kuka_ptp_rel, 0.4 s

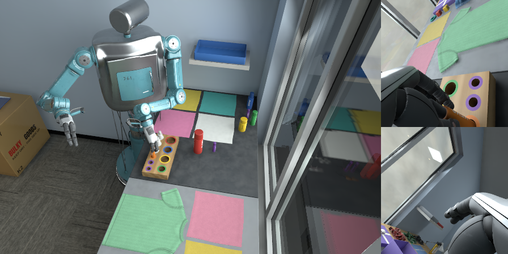R joints 14 50 2 122 26 -40 29, 558 -350 383, 74 7 -67, 66 6 74, 96, tips 15 -12 123, 21 106 124, 4 106 125. L joints 33 0 -57 94 -11 -97 67, 448 -10 108, -1 1 -100, -98 -22 0, 14, tips 15 -32 124, 21 -61 125, 4 -61 125. Torso joints 357. Base. Camera 1444 -196 1193, -68 28 -68, 36 93 2

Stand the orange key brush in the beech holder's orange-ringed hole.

L: PTP_REL {A1 -0.55, A2 0.09, A3 -0.23, A4 -1.30, A5 -0.37, A6 1.59, A7 0.53}
L: GRIP(0.3)
